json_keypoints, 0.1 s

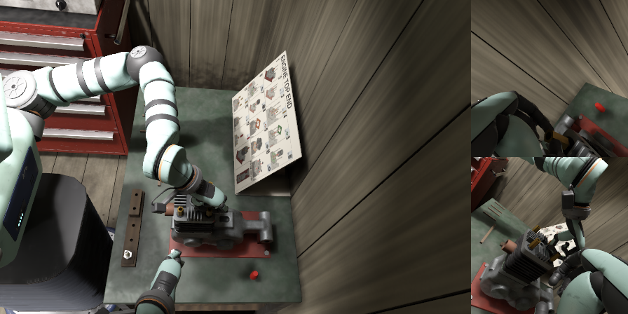R 476 -185 1081, 7 20 -98, 36 91 21, 14, tips 14 20 91, 14 58 92, 6 36 62. L 556 -31 1048, 4 0 -100, -99 16 -4, 3, tips 15 -26 90, 15 -47 92, 5 -37 55. Base. Camera 512 -331 1797, 12 51 -85, 99 -2 13
{"right": {"points": [467.3, -208.5, 1198.2, 470.0, -200.2, 1077.3, 482.5, -169.2, 1084.5], "thumb": [14.0, 20.4, 90.8], "index": [14.5, 58.2, 91.8], "middle": [5.6, 36.3, 62.0]}, "left": {"points": [551.5, -30.8, 1168.4, 544.8, -29.3, 1048.0, 567.8, -33.1, 1049.0], "thumb": [15.3, -26.1, 90.2], "index": [15.4, -47.4, 91.9], "middle": [5.4, -36.5, 54.8]}, "base": [0.0, 0.0, 0.000]}

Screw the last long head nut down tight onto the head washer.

{"right": {"points": [466.4, -208.6, 1198.5, 469.2, -200.4, 1077.6, 481.6, -169.5, 1084.8], "thumb": [14.3, 19.9, 90.7], "index": [14.5, 58.2, 91.7], "middle": [5.6, 36.2, 62.0]}, "left": {"points": [551.9, -27.8, 1167.8, 548.1, -25.2, 1047.4, 563.8, -37.6, 1048.3], "thumb": [14.9, -34.1, 86.3], "index": [17.1, -37.7, 86.3], "middle": [5.4, -36.6, 53.5]}, "base": [-0.1, 0.1, 0.000]}
